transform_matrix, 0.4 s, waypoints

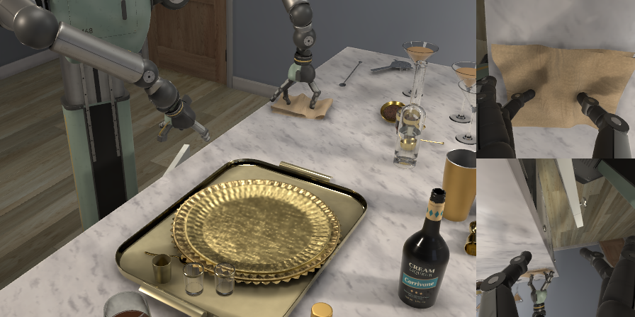R 370 172 54, -36 51 -78, -87 -49 9, 78, tips 0 -49 145, 23 103 129, 0 47 147, -23 102 129. L 273 618 19, -1 -1 -100, 77 64 -1, 68, tips 0 44 145, 23 -93 136, 0 -41 147, -23 -94 137. Camera 1801 -417 861, -77 40 -50, 46 89 0
right matrix: 0.340 -0.867 -0.364 0.370 -0.710 -0.490 0.505 0.172 -0.617 0.086 -0.783 0.054; gripper: 0.078; thumb: 0.000 -0.049 0.145; index: 0.023 0.103 0.129; middle: 0.000 0.047 0.147; ring: -0.023 0.102 0.129
left matrix: -0.640 0.768 -0.005 0.273 0.768 0.640 -0.008 0.618 -0.003 -0.009 -1.000 0.019; gripper: 0.068; thumb: 0.000 0.044 0.145; index: 0.023 -0.093 0.136; middle: 0.000 -0.041 0.147; ring: -0.023 -0.094 0.137

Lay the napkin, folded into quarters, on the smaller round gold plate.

right gripper: 0.079; ring: -0.023 0.103 0.129
left matrix: -0.426 0.904 -0.006 0.234 0.904 0.426 -0.008 0.618 -0.004 -0.009 -1.000 0.018; gripper: 0.065; thumb: 0.000 0.043 0.145; index: 0.023 -0.099 0.133; ring: -0.023 -0.098 0.133
